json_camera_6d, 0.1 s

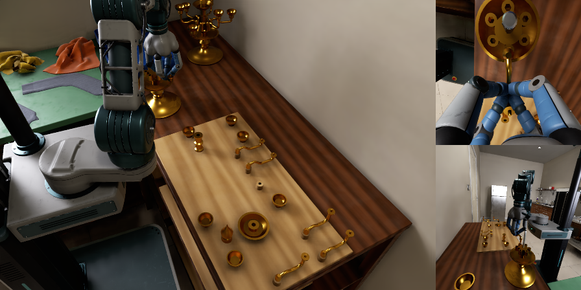R -177 -240 1141, 3 71 71, 99 9 -14, 2, tips 0 -10 154, 11 0 154, 0 11 154, -9 0 155. Base. Camera 853, -1 -69 -72
{"arm": {"position": [-0.177, -0.240, 1.141], "rotation": [0.164, -0.700, 0.695, 0.986, 0.095, -0.137], "gripper": 0.002, "thumb": [0.000, -0.010, 0.154], "index": [0.011, 0.000, 0.154], "middle": [0.000, 0.011, 0.154], "ring": [-0.009, 0.000, 0.155]}, "base": [0.000, 0.000, 0.000]}

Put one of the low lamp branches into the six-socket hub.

{"arm": {"position": [-0.177, -0.235, 1.144], "rotation": [0.181, -0.707, 0.683, 0.982, 0.090, -0.166], "gripper": 0.000, "thumb": [0.000, 0.014, 0.137], "index": [-0.024, 0.000, 0.124], "middle": [0.000, -0.023, 0.124], "ring": [0.028, 0.000, 0.123]}, "base": [0.000, 0.000, 0.000]}
